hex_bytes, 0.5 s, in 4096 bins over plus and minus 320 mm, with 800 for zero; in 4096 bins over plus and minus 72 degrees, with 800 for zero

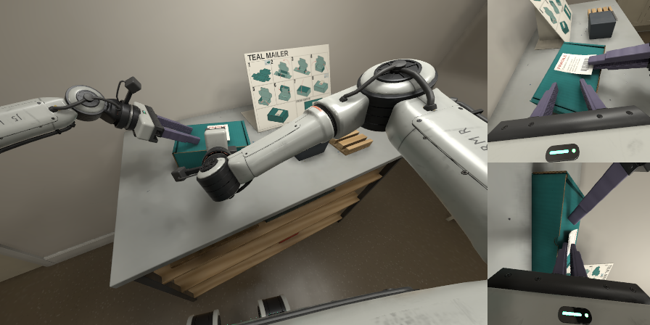R -82 325 416, -15 38 91, -6 -93 37, 8. L -175 327 446, 64 63 43, 55 2 -84, 56. Base. Head -10 46. Camera 419, 0 72 70, 100 0 0

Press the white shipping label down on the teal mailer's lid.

8017F671D7FB7FA7FDEEF8008008008008008008F6800800800800800
